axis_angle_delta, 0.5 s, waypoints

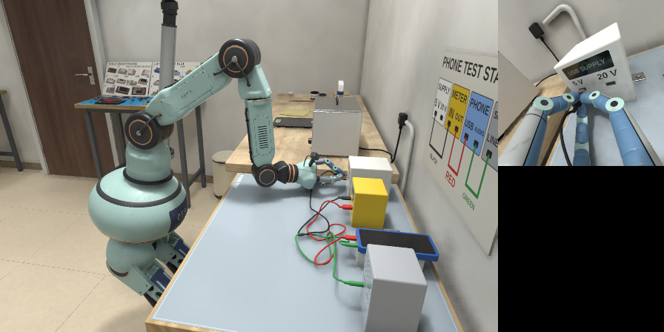R 568 92 47, 91 40 -13, 10 -51 -85, 3, tips 0 -11 146, 6 3 145, -9 7 146. Base. Camera 510 -935 489, -21 90 -38, 97 22 -2

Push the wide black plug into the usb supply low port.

position: 0.1 -0.2 0.0; rotation: -0.27 0.91 0.31 0.1; gripper: 0.0; thumb: 0.0 1.0 -0.5; index: -1.0 -0.5 -0.6; middle: 1.2 -0.9 -0.8
base: 0.0 0.0 0.0
